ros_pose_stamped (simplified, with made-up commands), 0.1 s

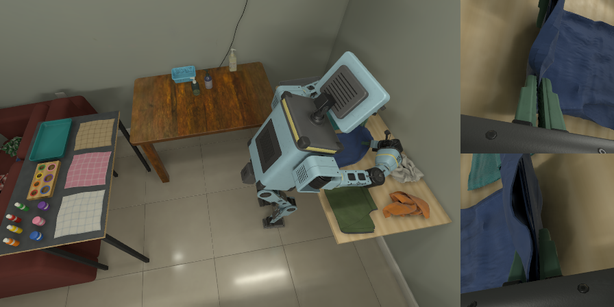R 558 76 876, -28 67 -69, 93 0 -37, 7. L 577 192 926, -31 -57 -76, -92 -1 38, 5. Base. Camera -400 -743 2207, 4 55 -83, 99 -13 -4
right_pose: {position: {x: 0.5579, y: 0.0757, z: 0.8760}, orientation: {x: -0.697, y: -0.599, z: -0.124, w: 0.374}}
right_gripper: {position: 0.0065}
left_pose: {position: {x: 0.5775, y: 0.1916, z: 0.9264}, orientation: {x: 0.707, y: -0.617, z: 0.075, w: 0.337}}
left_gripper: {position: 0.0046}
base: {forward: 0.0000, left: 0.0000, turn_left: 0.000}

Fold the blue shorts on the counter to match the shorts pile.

right_pose: {position: {x: 0.5591, y: 0.0755, z: 0.8575}, orientation: {x: -0.697, y: -0.599, z: -0.124, w: 0.373}}
right_gripper: {position: 0.0064}
left_pose: {position: {x: 0.5780, y: 0.1923, z: 0.9080}, orientation: {x: 0.707, y: -0.617, z: 0.075, w: 0.337}}
left_gripper: {position: 0.0000}
